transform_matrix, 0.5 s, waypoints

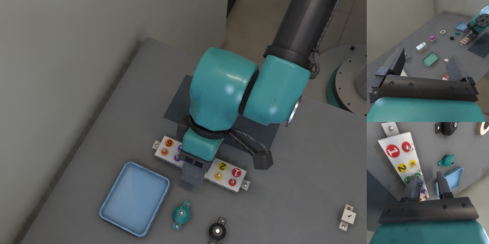R 883 41 42, 43 25 -87, 74 46 50, 39. L 559 335 294, 97 -7 -25, -17 -89 -42, 94. Camera 968 188 656, -17 -35 -92, -83 55 -6
right matrix: -0.523 0.737 0.429 0.883 0.853 0.457 0.254 0.041 -0.009 0.499 -0.867 0.042; gripper: 0.039
left matrix: 0.190 -0.168 0.967 0.559 -0.450 -0.890 -0.066 0.335 0.872 -0.423 -0.245 0.294; gripper: 0.094

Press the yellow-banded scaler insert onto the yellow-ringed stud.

right matrix: -0.526 0.728 0.439 0.853 0.851 0.451 0.270 0.103 -0.001 0.516 -0.857 0.041; gripper: 0.036
left matrix: 0.191 -0.168 0.967 0.560 -0.450 -0.891 -0.066 0.336 0.872 -0.423 -0.246 0.293
